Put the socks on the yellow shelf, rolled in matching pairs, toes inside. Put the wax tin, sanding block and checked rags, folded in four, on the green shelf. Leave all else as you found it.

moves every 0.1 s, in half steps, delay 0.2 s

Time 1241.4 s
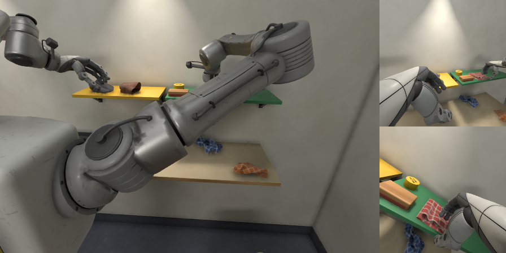C525 R521557475504597525517475595045t514520634i525581635m506582635r489582632e548506358 L417540434565574514493524403050t513482634i525417636m506416635r489416632e298498387

R463494502
R471494500
R484496499
hold
R498498498
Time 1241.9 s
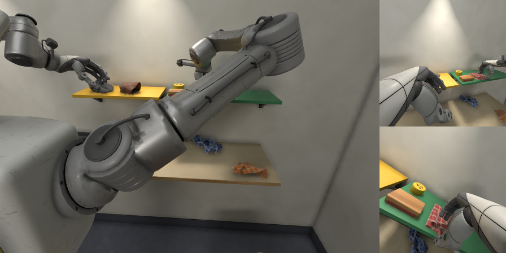C525 R513555476504597524517475595045t514520634i525581635m506582635r489582632e545503361 L417540435565574514493524403050t513482634i525417636m506416635r489416632e298498387

hold
hold
R498502498
R498508498
R498514498
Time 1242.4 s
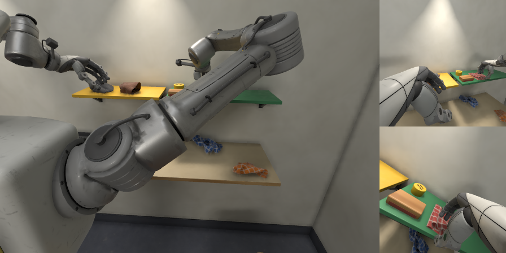C525 R513556476504597525517475595045t514520634i525581635m506582635r489582632e545503361 L417540435565574514493524403050t513482634i525417636m506416635r489416632e298498387

R499516496
R499520496
R501520496
R500518498
R498516498
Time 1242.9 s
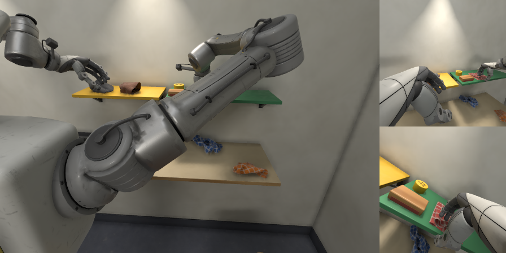C525 R513561476504597524517475595045t514520634i525581635m506582635r489582632e545504362 L417540435565574514493524403050t513482634i525417636m506416635r489416632e298498387

R498514498
R499510496
R499504496
hold
hold
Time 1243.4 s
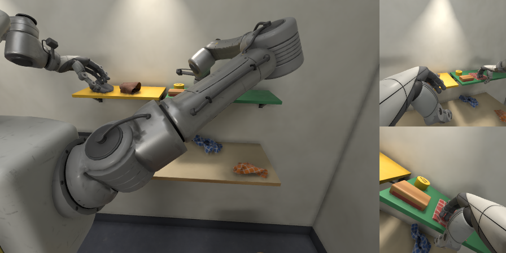C525 R513564476504597525517475595045t514520634i525581635m506582635r489582632e546505362 L417540435565574514493524403050t513482634i525417636m506416635r489416632e298498387

hold
R498488498
R499478496
R497470493
R498466491
R500464490
R503468486
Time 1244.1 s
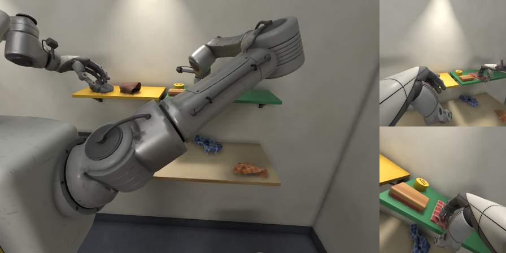C525 R513560476504597524517475595045t514520634i525581635m506582635r489582632e546504361 L417540435565574514493524403050t513482634i525417636m506416635r489416632e298498387

R511474476500502500500
R520478463500504500500e510494471
R529478449500506500500
R533480442500508500500
R536482438498510500500
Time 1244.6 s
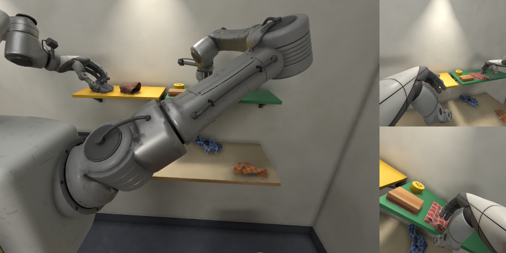C525 R517553470505597525519475595045t514520634i525581635m506582635r489582632e549504353 L417540435565574514493524403050t513482634i525417636m506416635r489416632e298497387

R533484442498510500500
R527488450
R520490463500504500500
R510494480
hold
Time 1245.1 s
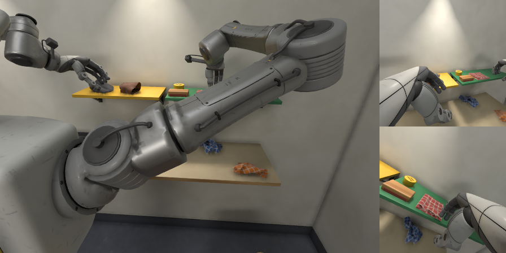C525 R526550455506597524526475593045t514520634i525581635m506582635r489582632e555508340 L417540434565574514493524403050t513482634i525417636m506416635r489416632e298497387

R496496497
hold
hold
hold
hold
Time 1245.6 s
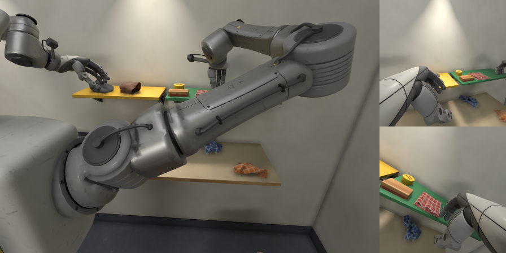C525 R527549454506597524527475593045t514520634i525581635m506582635r489582632e555508339 L417540434565574514493524403050t513482634i525417636m506416635r489416632e298497387

R499498496
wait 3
R496500497 L498500498
R496506497e494504507 L498508498e500514502
R496518497e494516507 L496520497e500526502
R498528500e496530507 L496532497e500536502
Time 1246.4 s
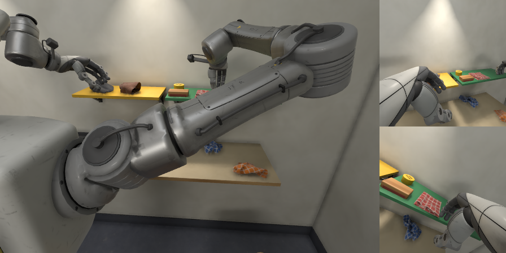C525 R527550454506597524527475593045t514520634i525581635m506582635r489582632e555509339 L417541434565574514493524403050t513482634i525417636m506416635r489416632e298498387

R498538500e498538508 L498540498e500542502
R498548498e499544506 L498548498e501548504
R497554495e499546506 L498554498e501550506
R496548497e499544506 L496548497e501548504
R498540498e499542506 L496542497e500544502
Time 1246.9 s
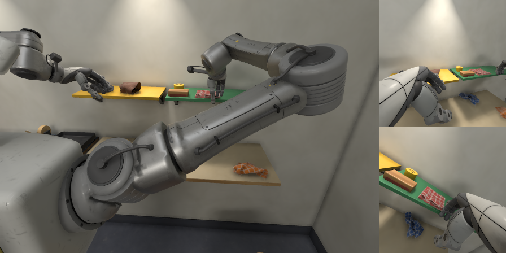C525 R527562454506597524527475593045t514520634i525581635m506582635r489582632e555519339 L417553435565574514493524403050t513482634i525417636m506416635r489416632e298509387

R498538498e499540506 L496538497e500542502
R498536498e497538505 L498538498e502542502
R496538497e497540505 L498540498e502544502
R496540497e499542506 L498542498e500544502
R498542498e499542506 L496542497e500544502
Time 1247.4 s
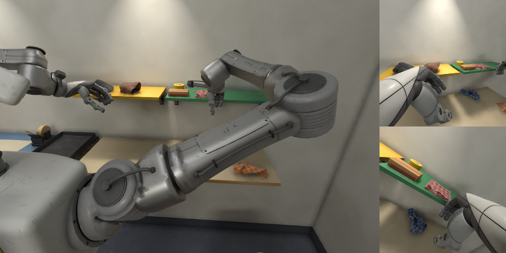C525 R527572454506597524527475593045t514520634i525581635m506582635r489582632e555528339 L417563435565574514493524403050t513482634i525417636m506416635r489416632e298518387

R498536498e497538505 L498538498e500542502
R498536498e497538505 L498538498e500544502
R496540497e499540506 L498540498e500544502
R496542497e499542506 L496542497e500544502
R498538498e499540506 L498540498e500544502
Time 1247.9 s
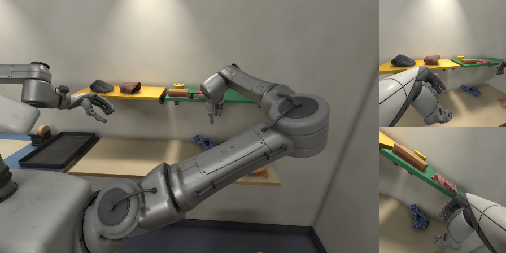C525 R527585454506597524527475593045t514520634i525581635m506582635r489582632e555542339 L417576435565574514493524403050t513482634i525417636m506416635r489416632e298532387

R498538498e499540506 L498540498e500544502
R498538498e499540506 L498540498e500544500
R498538498e499542506 L496538497e500544500
R496532497e497540505 L496532497e498542498
R496522497e497532505 L498524498e500534498
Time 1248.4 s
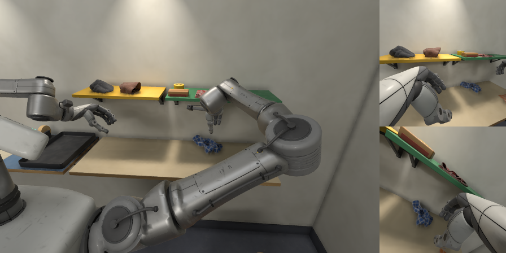C525 R527596454506597524527475593045t514520634i525581635m506582635r489582632e555553339 L417587434565574514493524403050t513482634i525417636m506416635r489416632e298543387

R496510497e497518505 L498512498
hold
R498498498
hold
hold
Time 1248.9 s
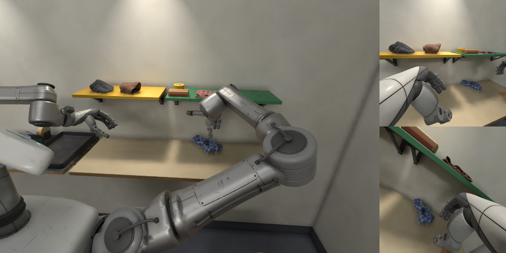C525 R527599454506597524527475593045t514520634i525581635m506582635r489582632e555558339 L417590434565574514493524403050t513482634i525417636m506416635r489416632e298548387

R512506492500502498500t500498500i500502500m500502500r500502500
R527514487500504498500t499495500i500505500m500505500r500505500
R543520480500506500500t499494500i500506500m500506500r500506500
R552522478500506500500
R560526476500506500500
R565530473500506500500
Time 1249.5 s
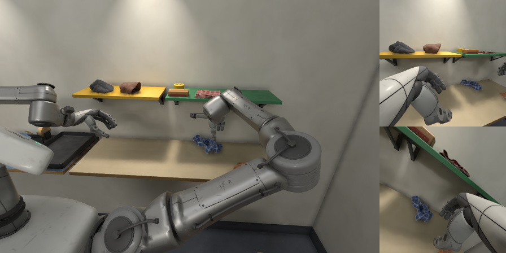C525 R534603451507597524530475592054t513516634i525586635m506587635r489587632e558562334 L417590434565574514493524403050t513482634i525417636m506416635r489416632e298548387

R569534472500506498500
R571534472500506498500
R569534472500506498500
R567534473500506500500
R560534476500506500500
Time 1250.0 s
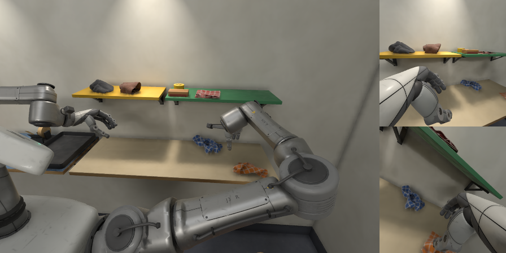C525 R553611445509597523534475591057t513514634i525587635m506588635r489588632e561570324 L417590434565574514493524403050t513482634i525417636m506416635r489416632e298548387

R554534477500506498500
R547534479500506498500
R543534482
R538536484502502500500
R538540484502502498500
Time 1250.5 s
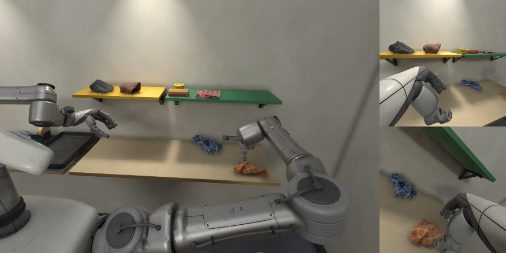C525 R568621439511597523539475589057t513514634i525587635m506588635r489588632e563575318 L417590434565574514493524403050t513482634i525417636m506416635r489416632e298548387

R538540486502504498500
R536542485
R534542485500502500500
R534540485500502500500
R530538486
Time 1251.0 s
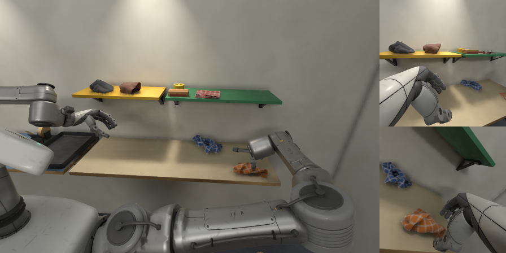C525 R579633435511596524540473588057t513514634i525587635m506588635r489588632e563577315 L417590434565574514493524403050t513482634i525417636m506416635r489416632e298548387

R527536487502502498500
R525532489
R520526492500502498500
R516520493500502500500
R511516494
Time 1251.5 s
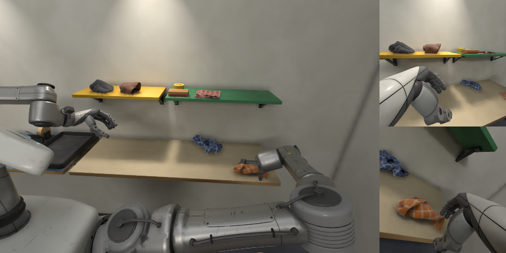C525 R587643433512596524542473587057t513514634i525587635m506588635r489588632e563577315 L417590434565574514493524403050t513482634i525417636m506416635r489416632e298548387

R505508495
hold
hold
hold
hold
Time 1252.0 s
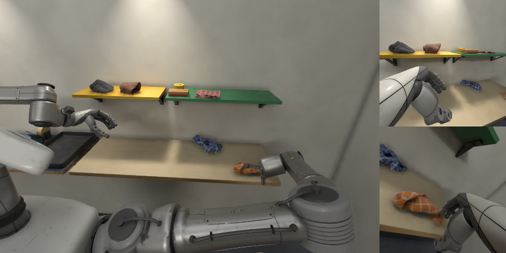C525 R589646432512596524542473586057t513514634i525587635m506588635r489588632e563577316 L417590434565574514493524403050t513482634i525417636m506416635r489416632e298548387

hold
R498496502
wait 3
R498502498
R498510498
R498516500
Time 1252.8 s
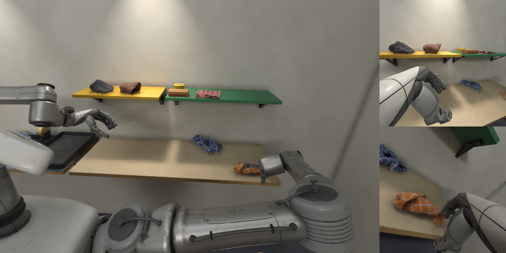C525 R589646432512596524542473586057t513514634i525587635m506588635r489588632e563577316 L417590434565574514493524403050t513482634i525417636m506416635r489416632e298548387

R498518500
R498520498
R498520498
R498516500
R498510500
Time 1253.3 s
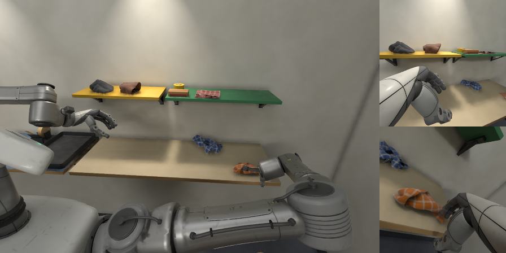C525 R589651432512596524542473586057t513514634i525587635m506588635r489588632e563576319 L417590434565574514493524403050t513482634i525417636m506416635r489416632e298548387

R498504500
R498500498
hold
hold
R497500495
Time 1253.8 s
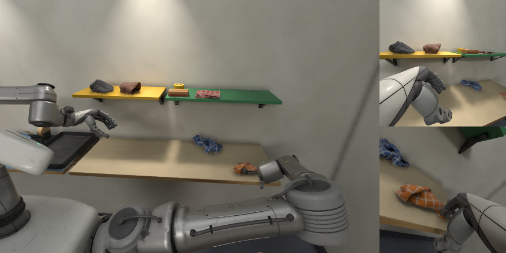C525 R589654433512596524542473586057t513514634i525587635m506588635r489588632e563576320 L417590434565574514493524403050t513482634i525417636m506416635r489416632e298548387

R494500491
R493500486502502498500
R492500482m500498500
R490498479
R488498479500498500500
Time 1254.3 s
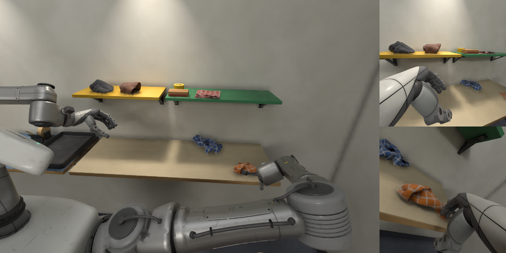C525 R588654430513596526543471586058t513514634i525587635m506589635r489588632e563577317 L417590434565574514493524403050t513482634i525417636m506416635r489416632e298548387

R488500479m500498500e497496483
R488500481502500498500m500498500
R490500481
R489500483
R493500486m500498500
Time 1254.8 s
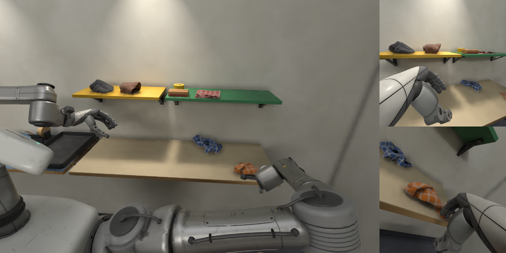C525 R586654426514595527542470585058t513514634i525587635m506588635r489588632e563577312 L417590434565574514493524403050t513482634i525417636m506416635r489416632e298548387

R494500489500500500500
hold
Rm500497500
hold
hold
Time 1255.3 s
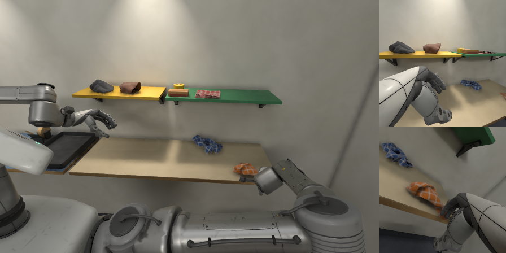C525 R585654423514595527542469585057t513514634i525587635m507588635r489588632e562578309 L417590434565574514493524403050t513482634i525417636m506416635r489416632e298548387

R500496500504498499500t501503500i500497500m500496500r500496500
R504492503507498497500t501507500i500493500m500493500r500493500
R507490506507498497500t502510500i500490500m500491500r500490500
R509488508509498496500t502510500i500490500m500495500r500494500
R509492508509498496500t501504500i500495500m500495500r500494500
R508496510507500495500t500503500i500497500m500496500
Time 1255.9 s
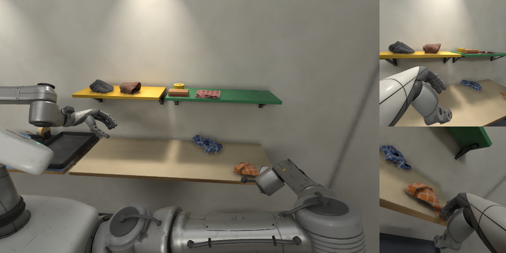C525 R587653425516593533540464584039t514523634i525578635m506579635r489579632e562578309 L417590434565574514493524403050t513482634i525417636m506416635r489416632e298548387

R508498512507500497500t500502500i500498500m500498500r500495500
R507498514507500497500t501512498i500493499m500496499r500495500
R508500512507500495500t500501500i500499500m500499500r500500499
R508500512507500495500i500501500
R506498511r500503500
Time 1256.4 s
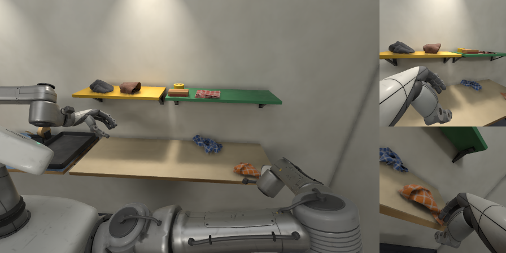C525 R589653429518590539538457582025t516532633i525571635m506574635r489573632e563578312 L417590434565574514493524403050t513482634i525417636m506416635r489416632e298548387

R504498511505502497500
R504498509
R503496505502500498500
R500496502
hold
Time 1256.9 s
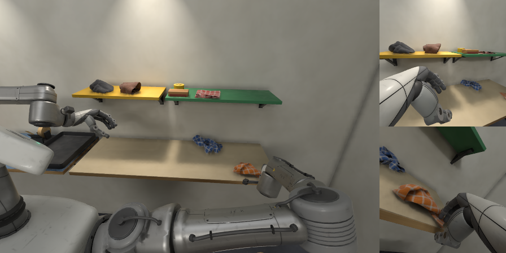C525 R591653432520589542538454580032t515527634i525574635m506575635r489576632e563577315 L417590435565574514493524403050t513482634i525417636m506416635r489416632e298548387

hold
hold
R498500498
R498502498
R498502498
R496500497
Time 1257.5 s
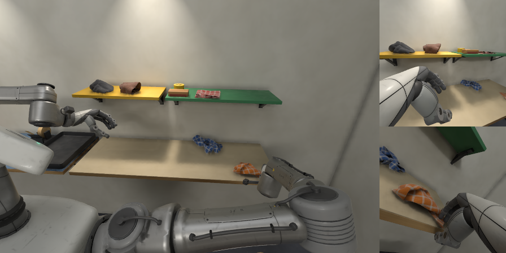C525 R591654432520588542538453580032t515527634i525574635m506575635r489576632e563577316 L417590434565574514493524403050t513482634i525417636m506416635r489416632e298548387

R495500493
R494500489
R493498486
R493498486m500498500
R495498487
